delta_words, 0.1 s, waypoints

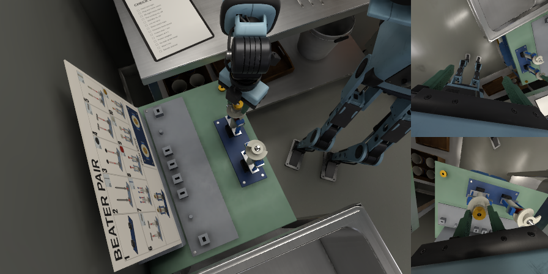R 80 631 321, -1 100 0, 76 0 -65, 36. L 483 374 103, 0 100 0, -94 0 34, 110. Base. Camera 1629, -1 94 34, 100 1 0

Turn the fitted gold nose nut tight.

R right 1 away 1 ccw 3 close 35 L right 0 B500500500
